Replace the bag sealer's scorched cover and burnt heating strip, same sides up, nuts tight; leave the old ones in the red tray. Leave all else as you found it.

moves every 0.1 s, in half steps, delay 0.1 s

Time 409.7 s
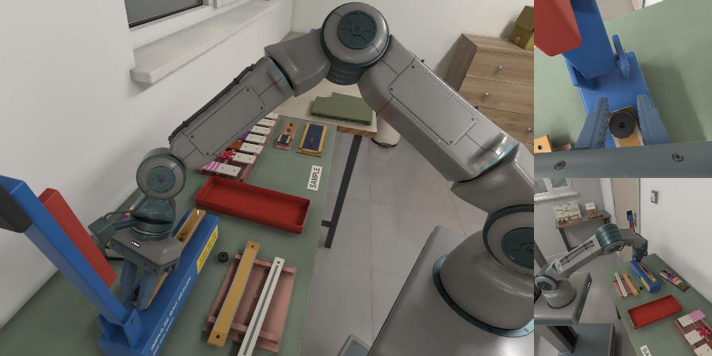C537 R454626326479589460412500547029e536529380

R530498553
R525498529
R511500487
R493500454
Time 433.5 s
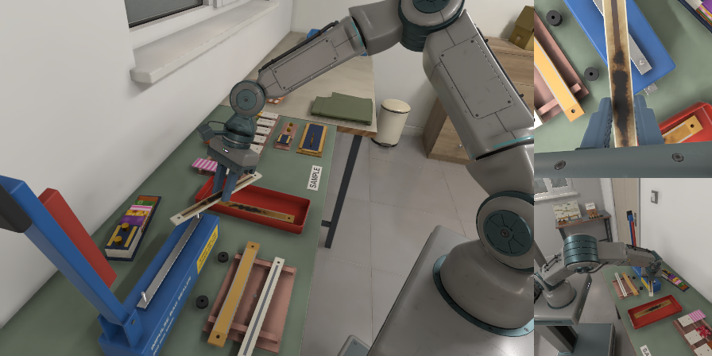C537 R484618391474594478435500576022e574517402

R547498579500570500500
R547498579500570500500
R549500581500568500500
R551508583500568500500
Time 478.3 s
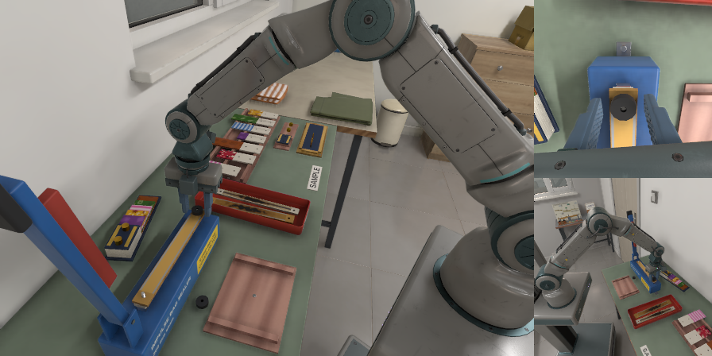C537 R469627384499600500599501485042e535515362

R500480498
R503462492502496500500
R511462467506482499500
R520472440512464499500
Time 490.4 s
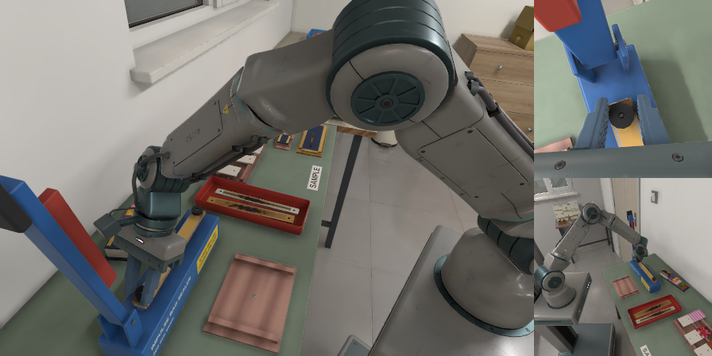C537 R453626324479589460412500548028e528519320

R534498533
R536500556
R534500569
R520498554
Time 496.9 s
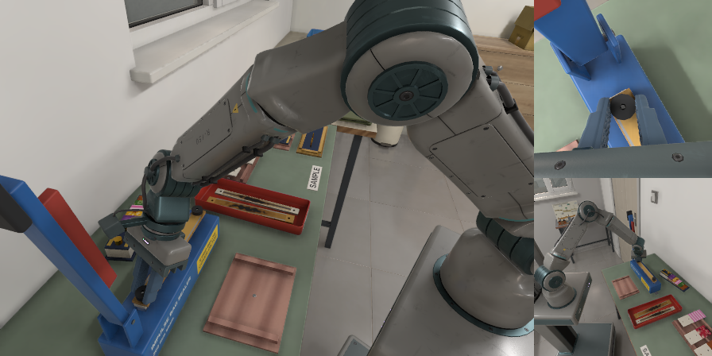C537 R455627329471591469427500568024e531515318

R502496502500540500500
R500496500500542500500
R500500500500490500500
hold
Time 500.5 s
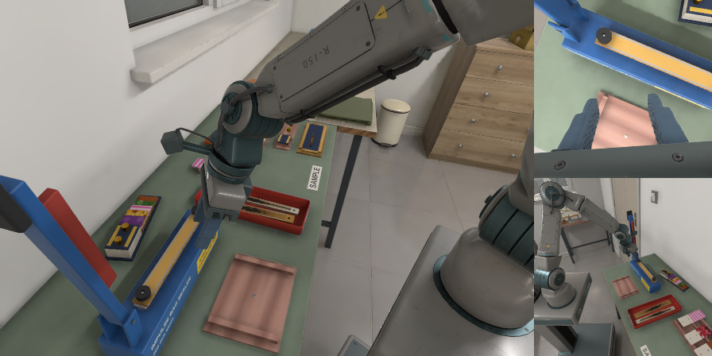C537 R480599341466594492476500597050e560492311

hold
hold
hold
hold
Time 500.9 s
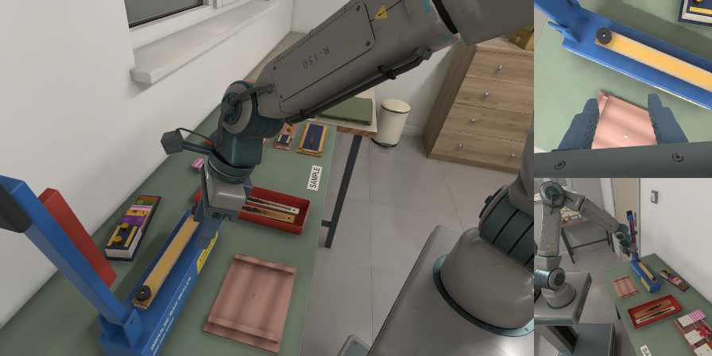C537 R480599341466594492476500597050e560492311

done
